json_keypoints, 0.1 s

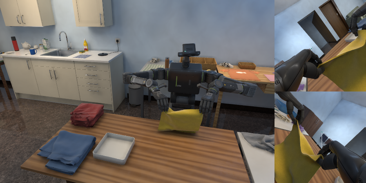R 590 -112 202, 39 28 -88, 71 52 48, 0, tips 17 45 122, 21 60 126, 4 55 124, -12 53 122, -27 55 109. L 595 124 221, 45 -18 -88, -81 32 -48, 0, tips 18 -41 123, 20 -57 124, 4 -47 125, -13 -47 122, -27 -49 109. Base. Camera 1677 -14 843, -88 -24 -42, -25 97 -2
{"right": {"points": [543.7, -146.3, 307.7, 583.2, -117.4, 197.7, 597.3, -107.1, 207.3], "thumb": [17.5, 45.1, 122.0], "index": [20.7, 60.1, 125.6], "middle": [4.1, 55.1, 123.7], "ring": [-12.4, 52.5, 121.5], "little": [-27.3, 54.7, 109.1]}, "left": {"points": [541.1, 146.3, 326.3, 586.6, 127.6, 216.4, 602.9, 121.1, 226.1], "thumb": [17.7, -41.2, 123.1], "index": [20.1, -56.8, 124.3], "middle": [3.7, -46.9, 125.5], "ring": [-12.5, -47.1, 121.6], "little": [-27.5, -49.1, 109.5]}, "base": [0.0, 0.0, 0.000]}

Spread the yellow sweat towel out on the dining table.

{"right": {"points": [563.1, -145.6, 295.9, 601.7, -117.2, 185.4, 616.0, -106.8, 194.9], "thumb": [18.2, 61.9, 114.0], "index": [19.9, 44.8, 120.0], "middle": [4.1, 52.4, 122.3], "ring": [-12.4, 52.9, 121.6], "little": [-27.2, 54.7, 109.1]}, "left": {"points": [562.1, 145.1, 312.8, 606.3, 128.1, 202.1, 623.1, 121.3, 211.7], "thumb": [18.4, -61.7, 113.6], "index": [20.0, -46.0, 120.1], "middle": [4.9, -40.2, 121.6], "ring": [-12.5, -47.5, 121.6], "little": [-27.4, -49.0, 109.5]}}
